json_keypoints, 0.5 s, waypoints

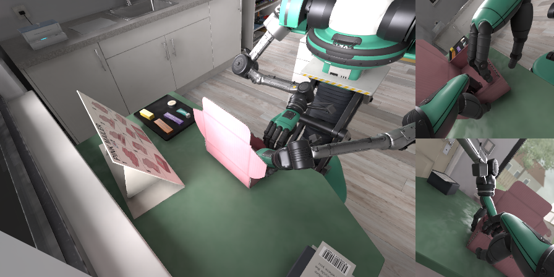R 442 -10 66, 48 3 -88, 88 0 48, 43, tips 15 20 124, 22 80 125, 4 75 125, -12 75 121, -28 77 109. L 525 -6 21, 0 0 -100, 16 99 0, 5, tips 14 -36 124, 21 -57 125, 4 -57 124, -12 -58 121, -28 -55 109. Base. Camera 940 192 643, -46 -53 -71, -69 72 -9
{"right": {"points": [384.9, -14.0, 171.5, 414.7, -10.5, 51.2, 469.8, -10.4, 81.2], "thumb": [14.9, 19.7, 124.1], "index": [22.1, 80.2, 125.4], "middle": [4.0, 74.6, 125.3], "ring": [-12.4, 75.1, 121.3], "little": [-27.5, 76.9, 109.5]}, "left": {"points": [524.5, -5.5, 140.7, 526.9, 6.6, 20.7, 522.7, -18.5, 20.8], "thumb": [13.9, -36.3, 124.0], "index": [20.6, -56.6, 125.4], "middle": [3.9, -56.9, 123.9], "ring": [-11.8, -58.3, 121.3], "little": [-27.8, -55.3, 109.3]}, "base": [0.0, 0.0, 0.000]}

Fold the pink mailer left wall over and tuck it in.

{"right": {"points": [394.4, -11.3, 193.1, 417.1, -11.5, 71.4, 472.2, -11.1, 96.8], "thumb": [14.9, 16.7, 124.1], "index": [20.3, 67.9, 125.4], "middle": [4.0, 76.7, 125.3], "ring": [-12.4, 77.1, 121.3], "little": [-27.5, 78.9, 109.5]}, "left": {"points": [526.7, -5.7, 139.3, 528.8, 8.7, 19.3, 523.7, -21.2, 19.4], "thumb": [14.0, -33.2, 124.4], "index": [20.7, -59.4, 125.8], "middle": [3.8, -59.0, 124.0], "ring": [-11.8, -61.5, 121.3], "little": [-27.8, -58.5, 109.3]}, "base": [0.1, 0.1, 0.000]}
